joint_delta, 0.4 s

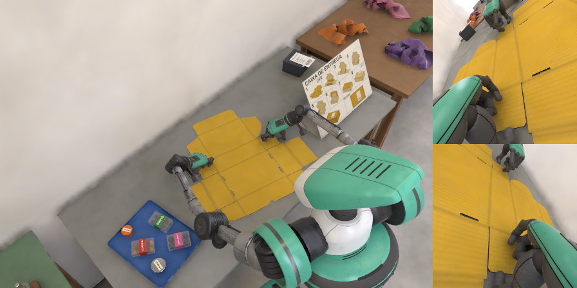R joints 59 28 -43 56 87 -65 -65, 634 -163 0, 9 11 -99, 35 93 13, 31, tips 17 15 107, 16 78 108, 6 44 74, -10 40 66, -21 39 59. L joints 62 22 -31 41 80 -76 -78, 640 193 1, 5 -13 -99, -27 95 -14, 30, tips 15 -16 107, 16 -78 108, 6 -44 74, -10 -40 66, -22 -39 60. Torso joints 232. Base. Camera -263 486 1378, 58 -23 -78, -46 -89 -7

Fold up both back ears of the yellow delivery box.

R523470499442513475462501t500500500i500500500m500500500r500500500l500500500 L503491498493498504501499t502500499i499500500m500500500r500500500l500500500 B500500500
